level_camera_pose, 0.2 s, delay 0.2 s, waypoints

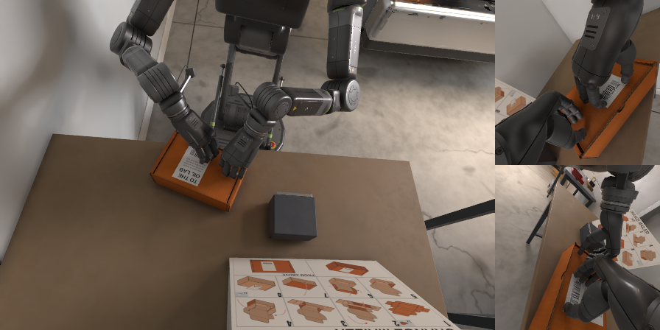R -64 682 359, -5 99 -13, 88 -2 -48, 50, tips 17 13 124, 22 80 126, 4 76 125, -12 74 122, -27 76 110. L 26 682 315, -2 100 -1, 63 2 78, 17, tips 15 -31 125, 21 -64 126, 4 -63 126, -13 -62 122, -28 -65 109. Base. Camera 1570, 9 90 42, 99 -10 0
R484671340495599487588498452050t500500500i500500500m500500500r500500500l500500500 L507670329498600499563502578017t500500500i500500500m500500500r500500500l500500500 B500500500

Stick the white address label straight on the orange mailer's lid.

R480672332495599488588499452036t499511499i499494499m500499500 L507673329500600500563500578020t500499499i501498500m500499501l501500500
